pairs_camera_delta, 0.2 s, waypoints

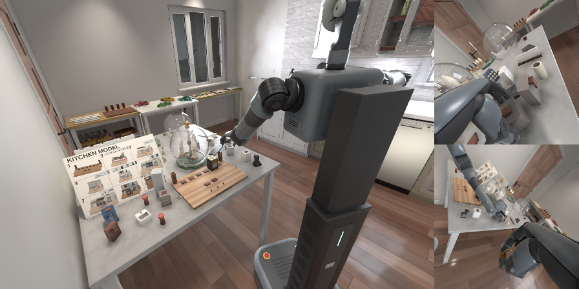R 563 -290 1218, 5 89 46, -98 -4 18, 1, tips 17 35 123, 25 60 124, 6 45 64, -14 43 56. L 87 -2 1365, -7 88 47, 96 19 -22, 66, tips 16 -5 124, 27 -88 125, 6 -88 124, -13 -40 66. Base. Camera 1524, -5 -89 -45

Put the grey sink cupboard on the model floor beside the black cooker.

R: position x=+0 y=+0 z=-1 grip=-1 thumb thumb_x=+2 thumb_y=+7 thumb_z=-2 index index_x=-1 index_y=-7 index_z=-2 middle middle_x=+0 middle_y=+0 middle_z=+0 ring ring_x=+0 ring_y=+0 ring_z=+0 | L: position x=-1 y=+6 z=+3 rotation rx=+0.2 ry=+0.0 rz=+0.0 grip=+1 thumb thumb_x=+0 thumb_y=+0 thumb_z=+0 index index_x=+0 index_y=+0 index_z=+0 middle middle_x=+0 middle_y=-1 middle_z=+0 ring ring_x=+0 ring_y=+0 ring_z=+0 | base forward=+0 left=+0 turn_left=+0.0
